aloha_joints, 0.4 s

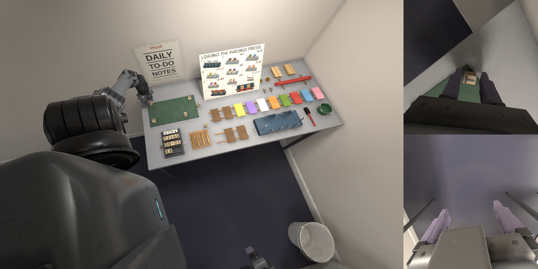R joints -23 14 -13 121 54 -99 -36, 275 -281 971, 0 0 -100, 0 -100 0, 94. L joints -16 42 43 35 -49 -40 -64, 93 753 838, -5 9 -99, 84 54 0, 39. Torso joints 647. Base. Head 66 69. Camera 183 51 1754, 15 33 -93, 91 -41 0
[-0.281, 0.731, 0.749, 0.610, -0.854, -0.692, -1.109, 0.41, -0.397, 0.236, -0.224, 2.106, 0.936, -1.727, -0.630, 1.00, 0.647, 0.000, 0.000, 0.000, 1.150, 1.199]

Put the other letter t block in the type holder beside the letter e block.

[-0.261, 0.735, 0.732, 0.573, -0.829, -0.678, -1.134, 0.38, -0.397, 0.236, -0.224, 2.106, 0.936, -1.727, -0.630, 1.00, 0.647, 0.000, 0.000, 0.000, 1.150, 1.199]
